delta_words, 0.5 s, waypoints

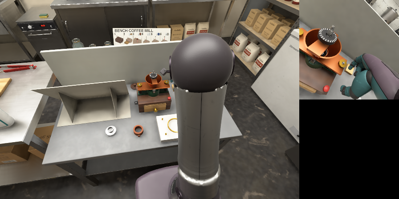R 133 559 579, 0 100 0, -15 0 99, 32, tips 15 14 124, 15 79 125, 7 44 74, -10 41 66, -21 40 59. Base. Head -9 50. Camera 1483, 0 77 64, 100 0 0

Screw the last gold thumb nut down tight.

R left 33 away 19 ccw 2 open 1t500500500i500500500m500500500r500500499l499500500 B500500500
